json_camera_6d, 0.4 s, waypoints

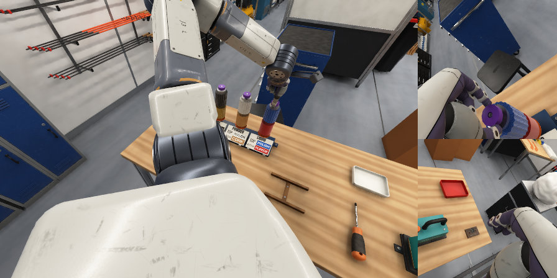R 576 201 81, 0 65 76, 98 -15 13, 96, tips 15 -12 123, 21 106 124, 4 106 125, -13 107 122, -28 104 102. L 268 -151 669, 0 65 76, -49 66 -57, 17, tips 15 -24 124, 15 -67 126, 6 -44 66, -10 -42 59, -21 -40 54. Base. Head 79 49. Camera 648, 0 -65 -76
{"right": {"position": [0.576, 0.201, 0.081], "rotation": [-0.195, -0.745, 0.639, 0.981, -0.148, 0.127], "gripper": 0.096, "thumb": [0.015, -0.012, 0.123], "index": [0.021, 0.106, 0.124], "middle": [0.004, 0.106, 0.125], "ring": [-0.013, 0.107, 0.122], "little": [-0.028, 0.104, 0.102]}, "left": {"position": [0.268, -0.151, 0.669], "rotation": [0.871, 0.372, -0.321, -0.492, 0.660, -0.568], "gripper": 0.017, "thumb": [0.015, -0.024, 0.124], "index": [0.015, -0.067, 0.126], "middle": [0.006, -0.044, 0.066], "ring": [-0.010, -0.042, 0.059], "little": [-0.021, -0.040, 0.054]}, "base": [0.000, 0.000, 0.000], "head": [1.374, 0.862]}

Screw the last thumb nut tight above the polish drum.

{"right": {"position": [0.576, 0.202, 0.081], "rotation": [-0.195, -0.745, 0.638, 0.981, -0.148, 0.127], "gripper": 0.096, "thumb": [0.015, -0.012, 0.123], "index": [0.021, 0.106, 0.124], "middle": [0.004, 0.106, 0.125], "ring": [-0.013, 0.107, 0.122], "little": [-0.028, 0.104, 0.102]}, "left": {"position": [0.268, -0.151, 0.669], "rotation": [0.969, -0.187, 0.160, 0.246, 0.736, -0.631], "gripper": 0.022, "thumb": [0.015, -0.021, 0.124], "index": [0.015, -0.071, 0.126], "middle": [0.006, -0.044, 0.071], "ring": [-0.010, -0.042, 0.062], "little": [-0.021, -0.040, 0.056]}, "base": [0.000, 0.000, 0.000], "head": [1.371, 0.862]}
